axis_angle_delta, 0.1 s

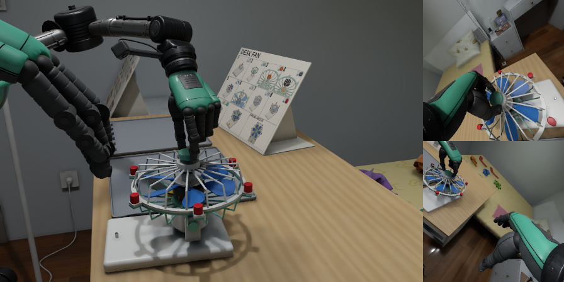R 420 -239 322, 0 0 -100, 91 42 0, 96, tips 15 -12 123, 21 106 124, 4 106 125, -13 107 122, -28 104 102. L 520 137 189, -1 0 -100, -47 88 0, 20, tips 15 -22 125, 15 -71 126, 7 -44 67, -10 -41 60, -22 -40 54. Base. Camera 574 -510 442, -2 94 -34, 100 2 -1

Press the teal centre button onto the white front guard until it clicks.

right position: 0.0 0.0 0.0; thumb: 0.0 0.0 0.0; index: 0.0 0.0 0.0; ring: 0.0 0.0 0.0
left position: 0.0 0.0 0.2; gripper: 0.5; thumb: 0.0 -0.6 -0.1; index: 0.1 0.5 -0.1; middle: 0.0 0.0 0.0; ring: 0.0 0.0 0.0; little: 0.0 0.0 0.0
base: 0.0 0.0 0.0
